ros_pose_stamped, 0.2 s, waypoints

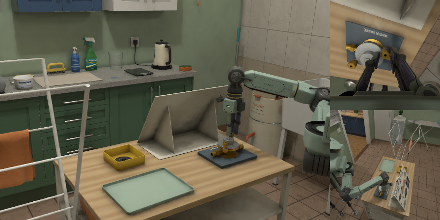R 629 -243 103, 0 -1 -100, -18 -98 1, 28. Base. Camera 95 1178 681, 50 -81 -31, -85 -53 3
pose: {position: {x: 0.6293, y: -0.2425, z: 0.1029}, orientation: {x: 0.996, y: -0.088, z: 0.000, w: 0.003}}
gripper: {position: 0.0282}
base: {forward: 0.0000, left: 0.0000, turn_left: 0.000}

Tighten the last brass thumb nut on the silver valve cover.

pose: {position: {x: 0.6292, y: -0.2432, z: 0.1033}, orientation: {x: 0.987, y: 0.163, z: -0.003, w: 0.001}}
base: {forward: 0.0001, left: -0.0001, turn_left: 0.000}
